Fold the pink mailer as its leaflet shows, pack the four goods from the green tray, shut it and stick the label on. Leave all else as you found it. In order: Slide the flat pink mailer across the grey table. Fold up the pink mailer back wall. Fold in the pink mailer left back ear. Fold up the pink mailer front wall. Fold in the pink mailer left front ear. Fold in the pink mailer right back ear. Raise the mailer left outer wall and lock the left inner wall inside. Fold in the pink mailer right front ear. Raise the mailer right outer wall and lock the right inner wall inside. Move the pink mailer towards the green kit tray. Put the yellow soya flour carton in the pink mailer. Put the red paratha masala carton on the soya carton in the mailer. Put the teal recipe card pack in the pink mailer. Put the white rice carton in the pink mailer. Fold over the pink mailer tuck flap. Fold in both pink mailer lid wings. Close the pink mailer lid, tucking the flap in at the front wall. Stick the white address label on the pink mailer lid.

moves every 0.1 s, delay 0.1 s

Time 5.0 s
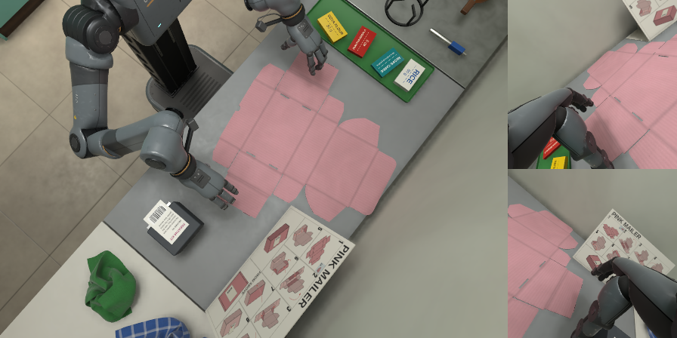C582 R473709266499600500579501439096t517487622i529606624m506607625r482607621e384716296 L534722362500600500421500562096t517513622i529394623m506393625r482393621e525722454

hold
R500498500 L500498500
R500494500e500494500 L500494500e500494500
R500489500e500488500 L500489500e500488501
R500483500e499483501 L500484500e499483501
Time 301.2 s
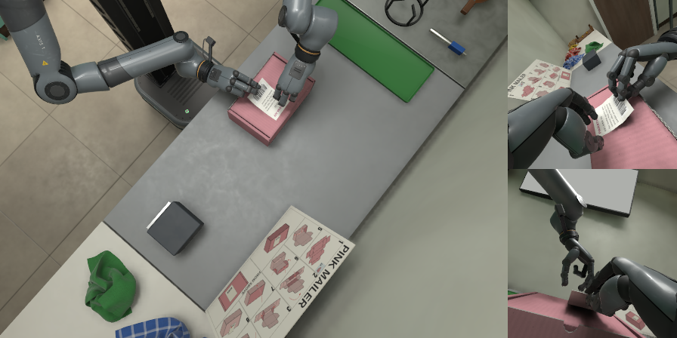C582 R499723337585546474531417454000t516542622i524553625m506558624r486542556e374688328 L520719334500600500547500589031t517477623i526430624m506429625r487460567e524639438

L488518484
L491520488
L495517494
L499509498
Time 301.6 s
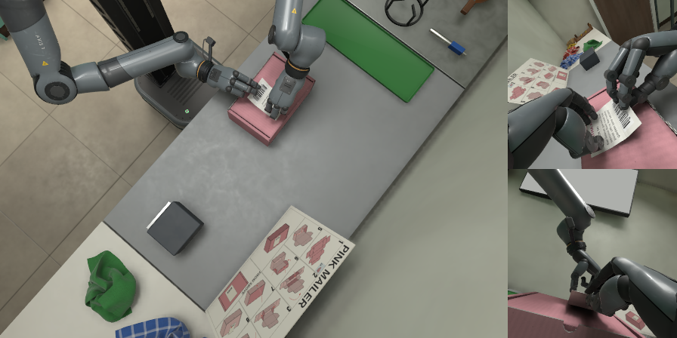C582 R499723337585546474531417454000t516542622i524553625m506558624r486542556e374688328 L515726328500600500546500589031t517477623i526430624m506429625r487460567e521643430

L500504501
hold
Rt502507498m500496498 Lt500500501i500499500
Rt502506498i500494498m500497498
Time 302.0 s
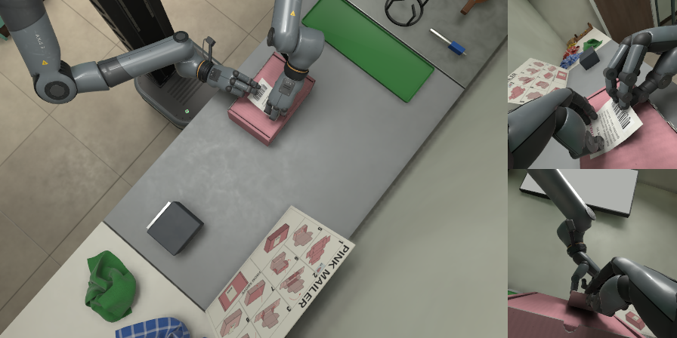C582 R499723337585546473531417454000t516542622i524553625m506558624r486542556e374688328 L515727327500600500546500589031t517477623i526430624m506429625r487460567e520644429

Rt502505499i500496499m500498499
Rt500502500i500499500m500499500
R500499500t500499500i500501500m500501500 Lt499500500
Rm500501500
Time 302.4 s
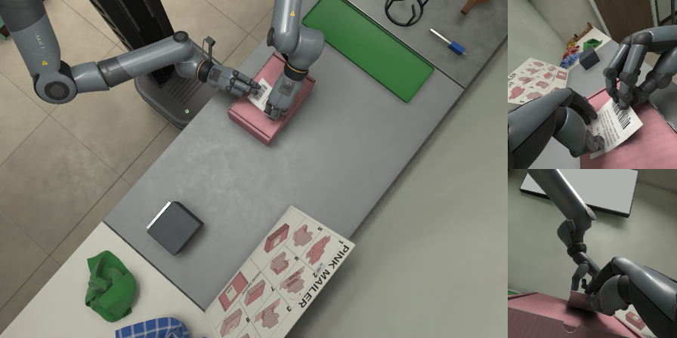C582 R498723337585546474531417454000t516542623i524554625m506558624r486542556e374688328 L515727327500600500546500589031t517477624i526429624m506429625r487460567e521644429

Rt500498500i500502500m500502500
Ri500502500m500502500
Rt500498500m500501500
Rm500498500
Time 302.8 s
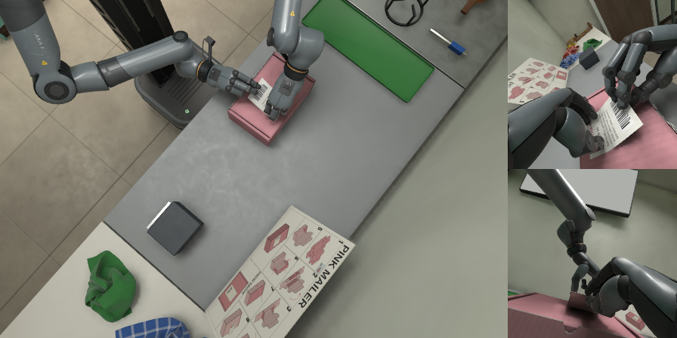C582 R498722337585546474531417454001t515540623i524556625m506560624r486542556e374688328 L515727327500600500546500589031t517477624i526429624m506429625r487460567e521644429

Rt501498499i500501500m500498500
R501500499t501493500i501507500m500502501r500499503
Rt502491500r500499505e503498498
Rt502491501m500504501r500499505
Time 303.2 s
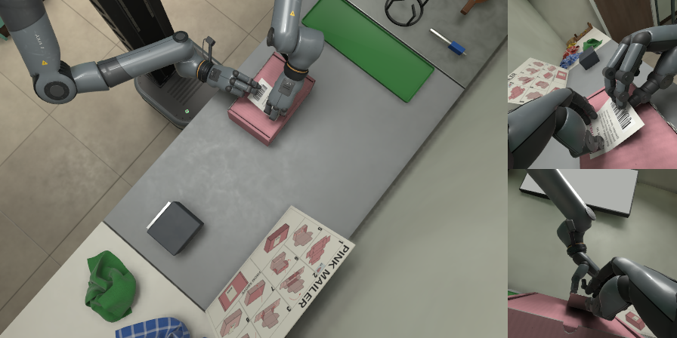C582 R498722337585546473531417454007t516536622i525559625m506560624r487542558e374688328 L515727327500600500546500589031t517477624i526429624m506429625r487460567e521644429

Rt502493501r500499506
Rt503495501r500499505
Rt503494501i500503500m500504500r500499505
Rt503493501i500504500m500504500
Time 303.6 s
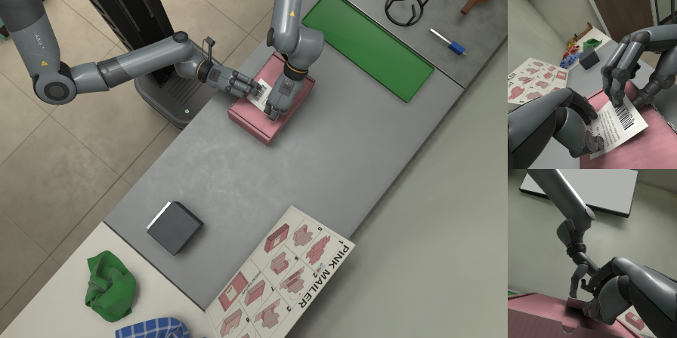C582 R498722336585546473531417454018t516528623i525563625m506562625r487540565e374687328 L515727327500600500546500589032t517477624i526429624m506429625r487460567e520644429

R501499501t503494500
Rm500502500 Lt500499500
Rt503499500
hold
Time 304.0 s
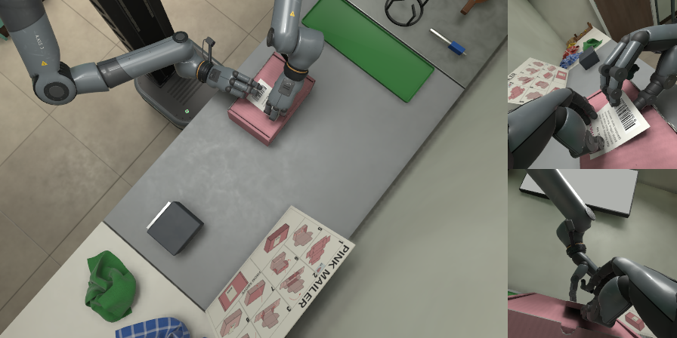C582 R498722336585546473531417454028t517522623i525567625m506566625r487540567e374687327 L515727327500600500546500589032t517478624i526429624m506429625r487460567e520644429

R500500502i500501500m500501500
R493500507t502500500
R486500512t502499500i500502500m500502500
R482500514t500501500m500502500
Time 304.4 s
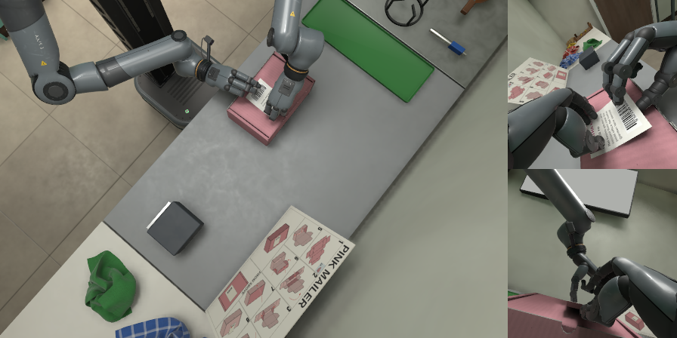C582 R496722338585546474531417454028t519523624i525568625m506567625r487540567e373687328 L515727327500600500546500589031t518477624i526429624m506429624r487460567e520644429

R484499512t498503500i500500499m500500499
R494491505499500503500t498504499i500497499m500497499 Lt499500500
R505485497499499507500t499502500i500498500m500498500 Lt499500500
R515486491499498510500t500502500i500499500e507488483 L501504501
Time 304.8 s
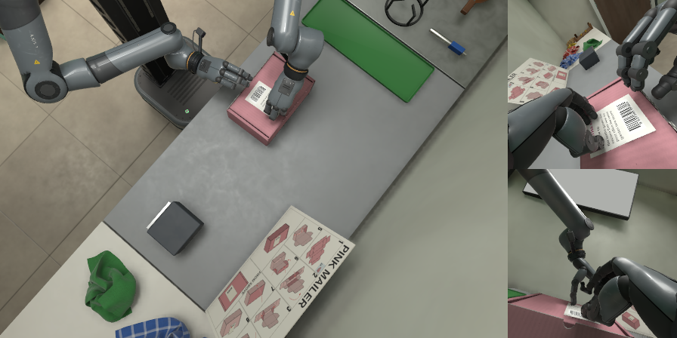C582 R492719342583548473534417455025t517525623i525567624m506567624r487540567e368687328 L515727327500600500546500589031t517477624i526429624m506429624r487460567e520644429

R521491487498497512500t500506499i500498500m500498500r500500498
R525498485498496511500t500499500i500501500m500500501r500501500
R525507484499497510500t500504499i500498500m500497499r500500499
R522515485499498507500t500499501i500500501m500500501r500500501
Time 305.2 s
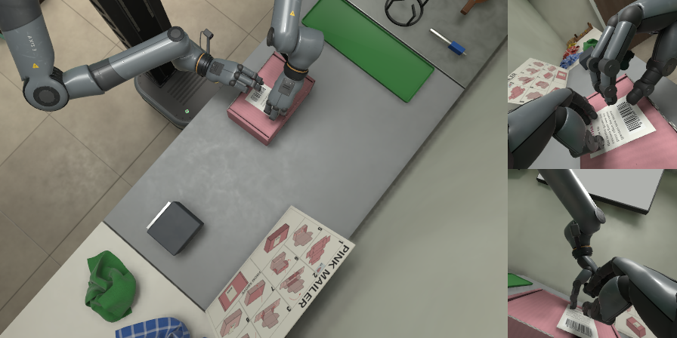C582 R500717337576561476548423458022t517528623i525566624m506566625r487540566e373682321 L515727327500600500546500589031t517477624i526429624m506429624r487460567e520644429

R517520488500499504500t500503500i500499500m500498499 Lt498501500
R509517493t500506499i500497499m500497499r500500498
R503510498t500499501i500500499m500501500r500500501
R500505500i500501500r500500501
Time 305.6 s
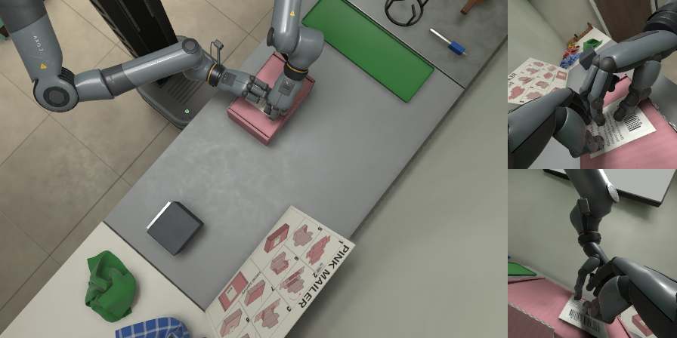C582 R506724332573564477553426459016t517531623i525564624m506563624r487540565e379682321 L515727327500600500546500589031t517477624i526429624m506430624r487460567e520644429

Rt500496501
Rm500501500
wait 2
Rt500498500
R501501499
R502502499 Lm500499501
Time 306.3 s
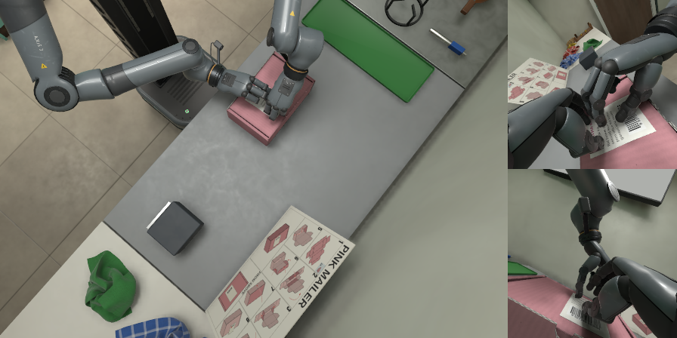C582 R506725332573565477553426459020t517529623i525566624m506566624r487540567e380682321 L515727327500600500546500589031t517477624i526429624m506430624r487460567e520644429

Rt499498500
Rt499497500
hold
hold
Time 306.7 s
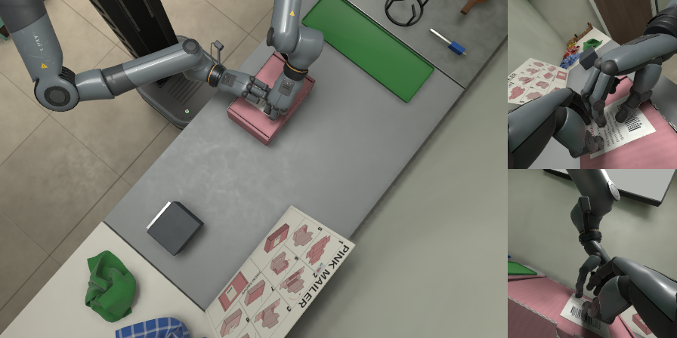C582 R506725332573565477553426459020t517529623i525566624m506566624r487540567e380682321 L515727327500600500546500589031t517477624i526429624m506430625r487460567e520644429

R501503500500501500500t499496501 Lt499501500
R500505501
hold
R500503500500501501500
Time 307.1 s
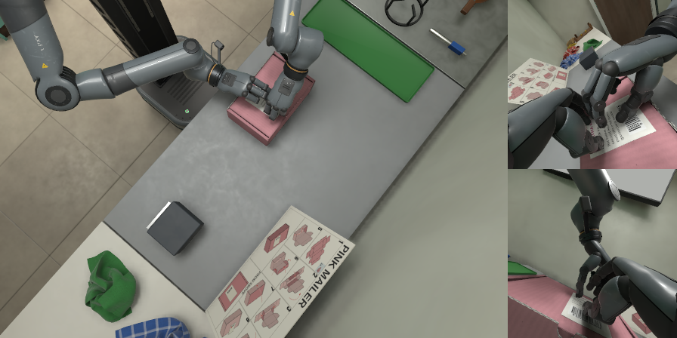C582 R506725333573564476552426458020t517530623i525566624m506566624r487540567e380683322 L515727327500600500546500589031t516477623i526429624m506430625r487460567e520644429

Rt500495501
R501502499500500500500
hold
Rt500494502 Lm500498500
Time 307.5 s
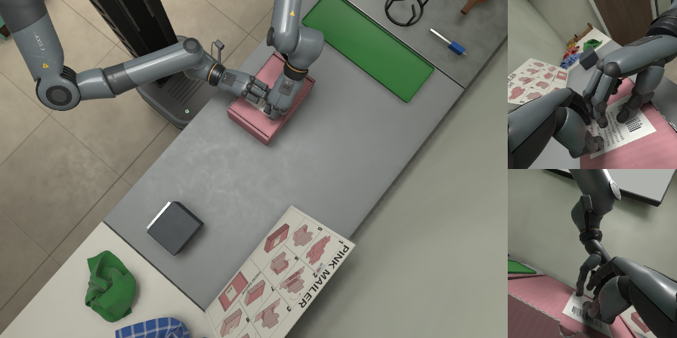C582 R506726333572565475552426458020t517529623i525566624m506566624r487540567e380683322 L515727327500600500546500589031t516477623i526429624m506430625r487460567e520644429

R500502500
R496503503
R493503506t499493501
R490503508 Lt500501501
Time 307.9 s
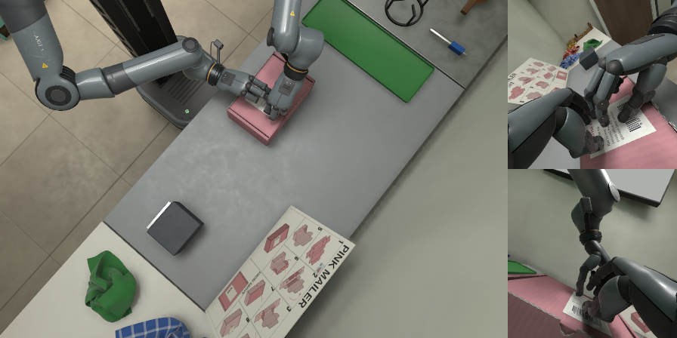C582 R505726333572564475552425458019t517530624i525566624m506566624r487540567e379683322 L515727327500600500546500589032t517477623i526429624m506429624r487460567e520644429

R490503507t499492501 Lm500499501
R490503507
R491503507t499492501 Lm500500501
R494503505t499492501
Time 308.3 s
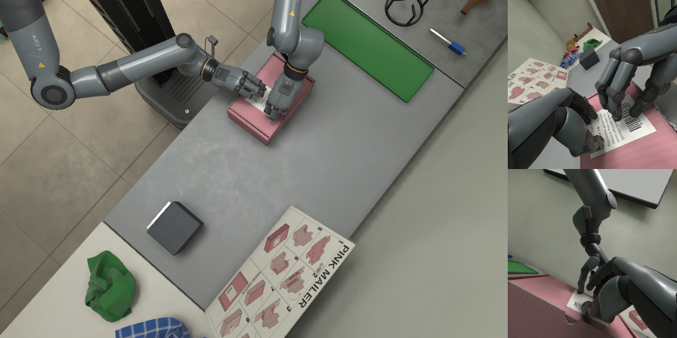C582 R501726337572564475552425458020t517529624i525566624m506566624r487540567e376684323 L515727327500600500546500589031t517477624i526429624m506429625r487460567e520644429

Rt499491501 Lm500501500
Lt499501500
hold
R499502500 L500503501
R497493502 L497498503500501500500t499501499
R494482504 L494493505500502500500
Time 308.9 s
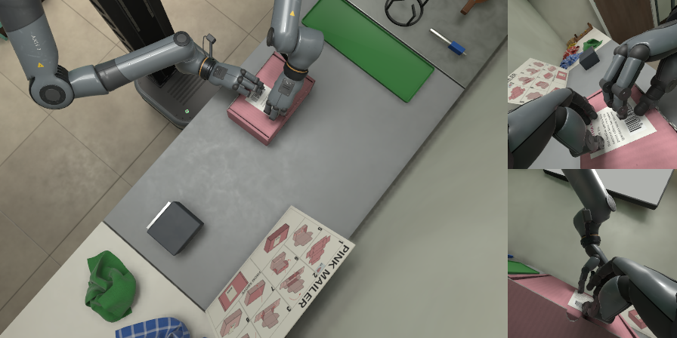C582 R500726338572564475552425458021t517528624i525566624m506566624r487540567e375684323 L515727327500600500546500589032t517477624i526429624m506429625r487460567e520644429

R492475505t499497500 L490492507t500500499
R492476506t500504499 L487497509t501500500
R495486504t501506499 L491503507
R498496502t501506499 L497506503
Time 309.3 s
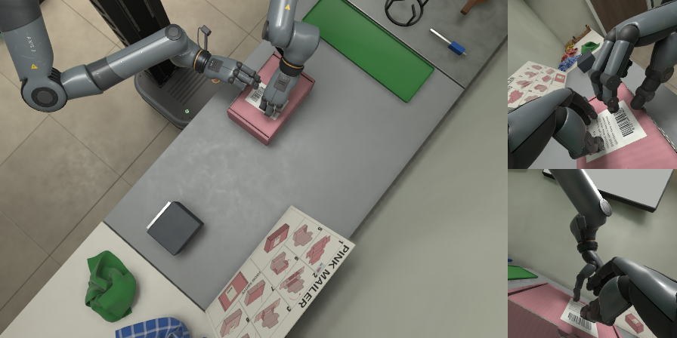C582 R497717340572565476553426458027t516522624i525566624m506566624r487540567e372681321 L511725330500600500548500588032t516478623i526429624m506430625r487460567e522642432

L500508501t500499500
L500508500
R500500500
L500504501m500499500
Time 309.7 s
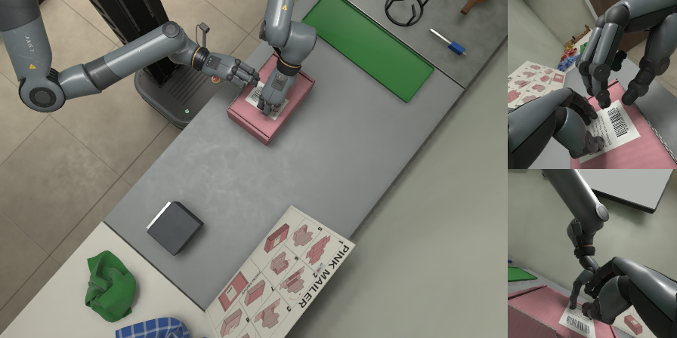C582 R496716340572565475552426458022t517527623i525566624m506566624r487540567e371681321 L511727331500600500548500588032t517478623i526429624m506430624r487460567e522643433

Lm500499500
hold
R500500498t500498500i500502500m500502500 L500501501t500500501m500498500
R496499491501499500500 L502489504500499501500m500497500
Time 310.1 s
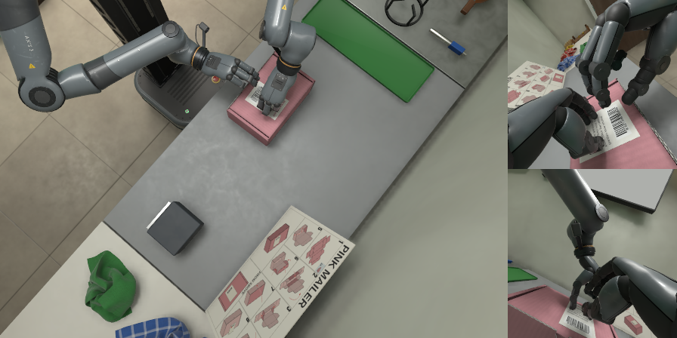C582 R496716341572565475552426458022t517528623i525566624m506566624r487540567e371681321 L511727331500600500548500588032t517477623i526429624m506430624r487460567e522644432

R491498483502498500500t500497500i500503500m500503500 L506476509500498501500t500503500i500498500m500495500e507484515
R488497480503498500500t500496500i500504500m500504500 L510472514499496500500m500498500e509479519
R488497480503498500500t500497500m500503500 L512479519500495500500i500498500
R488498480502498500500t500496500i500505500m500504500 L514486523500494500500t500504500i500496500m500498500
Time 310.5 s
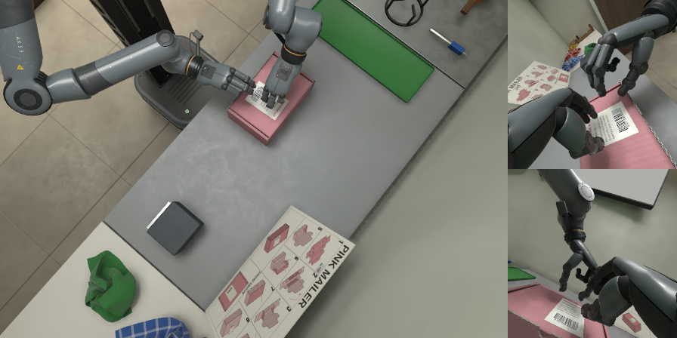C582 R492715334573565479553427457029t517524623i526569624m506570624r487540567e367676317 L514719336500600499544500590036t516479623i526427624m506426624r487460567e525638438

R489498479502498499500i500502500m500502500 L517490525500494500500
R489498479503498500500t500495500i500505500m500505500 L518493526500494500500t500505500i500495500m500495500
R489497480503497500500t500497500i500502500m500502500e488480491 L517492525500493500500t500502500i500498500m500498500
R488497481t500494500i501505500m500506500e489481492 L516492525500493501500t500505500i500495500m500495500
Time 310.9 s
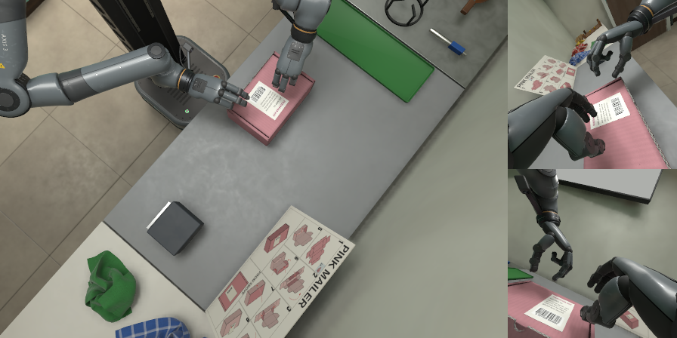C582 R487714325574566484555429456037t517520623i526574624m506574625r487540567e360669313 L521714346500600499535501594044t516483623i526423624m506423624r487460567e527633449

R488497481502498500500t500498500i500502500m500502500 L517492526500493501500t500502500i500498500m500498500
R489497482503498500500t500494500i501506500m500506500 L517492526501494500500t500506500i501494500m500494500
R489496483503498500500t500498500i500502500m500502500 L516493525501494500500t500502500i500498500m500499500
R488496484502498500500t500493500i501506500m500506500 L514494523500494500500t501507500i501494500m500494500e498488521
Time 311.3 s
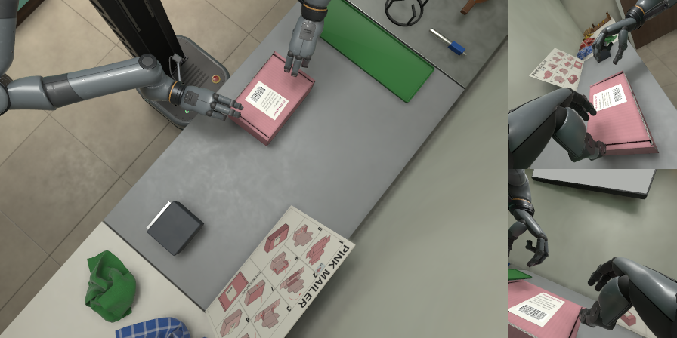C582 R482712317574566490556430455047t517515623i526579624m506579625r487540567e355661311 L528711357500600500526500597053t516487624i527418625m506418624r487460567e527629461

R488495485502499500500t500498500i500501500m500501500 L513494523500494500500t501502500i500499500m500499500
R488495485502499500500t500493500i501506500m500506500 L513494522500494500500t500507500i501494500m500494500
R489495485502499500500t500498500i500502500m500502500 L512496522500494500500t500502500i500499500m500498500
R489495485502499500500t500493500i501507500m500507500 L512496522500495500500t500507500i501493500m500493500
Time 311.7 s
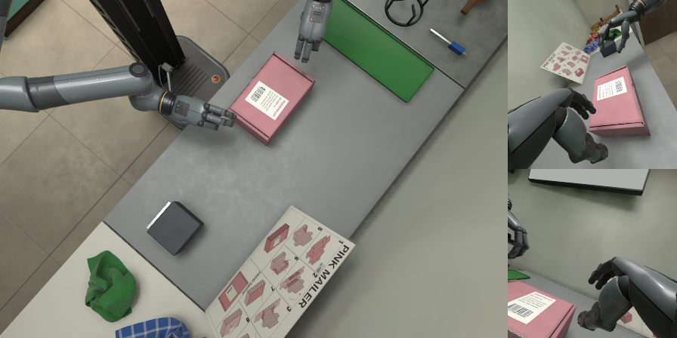C582 R477710311575566493557431455056t516510624i527583625m506583625r487540567e350654310 L534708367500600499516501599062t517493624i527414625m506414624r487460567e525625470

R489495484502498500500t500499500i500502500m500502500 L513496522501495500500t500502500i500498500m500498500
R488496484502498500500t500494500i501506500m500507500 L512496521501494500500t500507500i501493500m500493500
R488496485502499500500t500498500i500502500m500502500 L512495521500494500500t500502500i500498500m500498500
R488495485502499500500t500493500i501507500m500507500 L512495522500495500500t500507500i501494500m500493500
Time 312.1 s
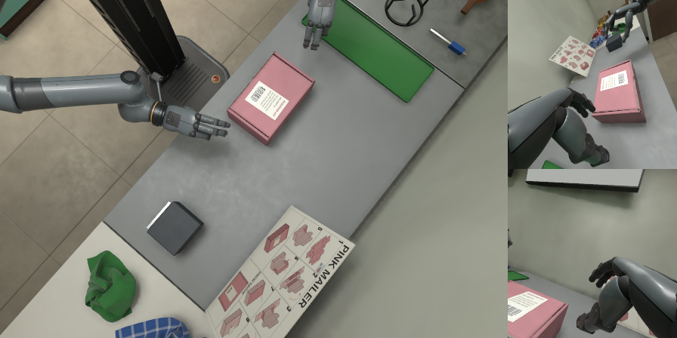C582 R472708304575566497558433454066t516506624i527588625m506589625r487540567e346648310 L540706376500600500508500600073t517498624i528409625m506409625r487460567e523622478

R489494485502499500500t500498500i500502500m500501500 L512495522500495500500t500502500i500498500m500498500
R489496485503499500500t500493500i501507500m500507500 L512496522500494500500t500506500i501494500m500494500
R489496485503498500500t500497500i500502500m500502500 L511496520500494500500t500504500m500496500
R488496485502498500500t501493500i501507500m500507500 L507497512
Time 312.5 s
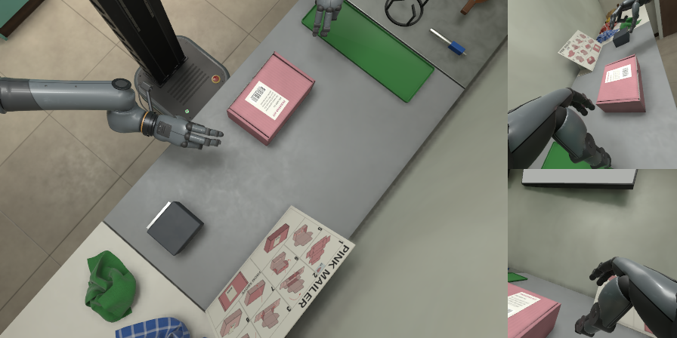C582 R467706298575566501559435452077t516500624i528594625m506594625r487540567e343643310 L545704386500600499499501600083t516503624i528403625m506404625r487460567e519619485

R489495486502499500500 L502499504i500499500
R493497491
R498499496
hold
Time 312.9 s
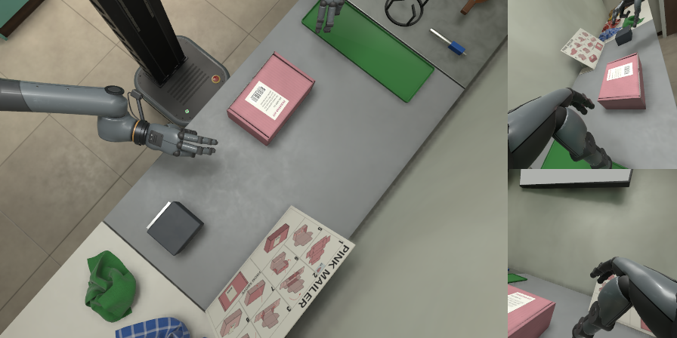C582 R463704293575566504560436452088t517495624i528599625m506599625r487540567e340639311 L546704388500600500498500600088t516506624i528401625m506401625r487460567e518618487

hold
hold
hold
R499499500
hold
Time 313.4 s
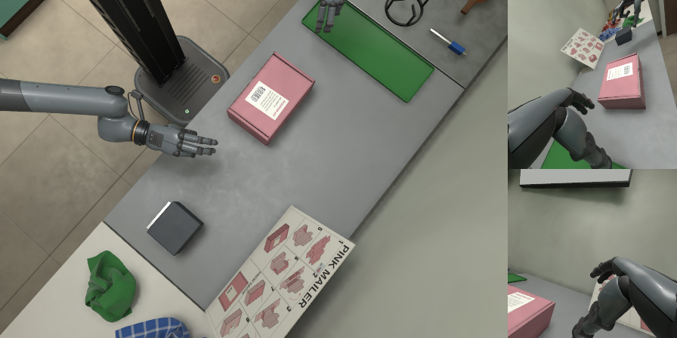C582 R463704293575566504560436452088t517495624i528599625m506599625r487540567e340639311 L546704388500600500498500600088t516506624i528401625m506401625r487460567e518618487

hold
R500500501
hold
hold
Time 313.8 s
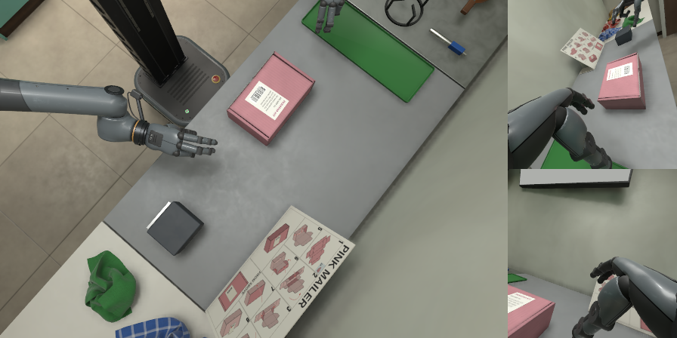C582 R463704293575566504560436452088t517495624i528599625m506599625r487540567e340638311 L546704388500600500498500600088t516506624i528401625m506401625r487460567e518618487

hold
hold
hold
hold
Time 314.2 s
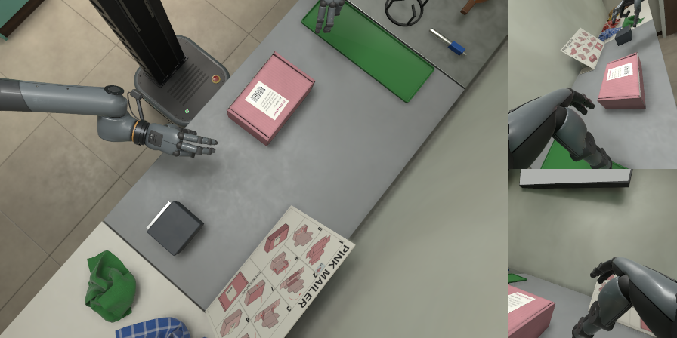C582 R463704293575566504560436452088t517495624i528599625m506599625r487540567e340638311 L546704388500600500498500600088t516506624i528401625m506401625r487460567e518618487

done
